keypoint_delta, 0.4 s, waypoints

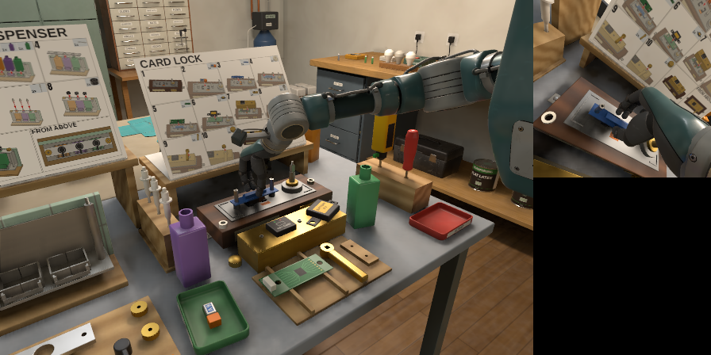R -34 403 776, -1 100 -1, -56 0 83, 22, tips 15 28 124, 23 65 125, 6 65 125, -10 40 66, -21 39 60. Camera 1288, -1 44 90, 100 1 0

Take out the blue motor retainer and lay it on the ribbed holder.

R500506499497500505503500497t500502500i500498500m500498500r500500499l500499500
